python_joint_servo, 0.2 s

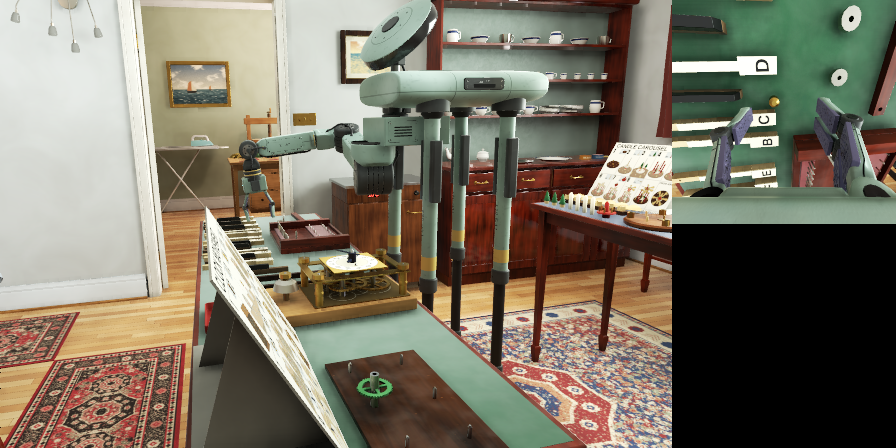R joints 99 107 -95 97 -74 90 86, 534 -406 61, -12 0 -99, -99 0 12, 79. Torso joints 617. Base. Camera 694 1397 415, -24 -95 -22, -97 25 -2
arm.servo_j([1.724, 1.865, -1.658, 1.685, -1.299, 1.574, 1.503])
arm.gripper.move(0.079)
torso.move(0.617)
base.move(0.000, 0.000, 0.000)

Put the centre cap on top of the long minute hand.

arm.servo_j([1.784, 1.839, -1.615, 1.727, -1.309, 1.490, 1.496])
arm.gripper.move(0.042)
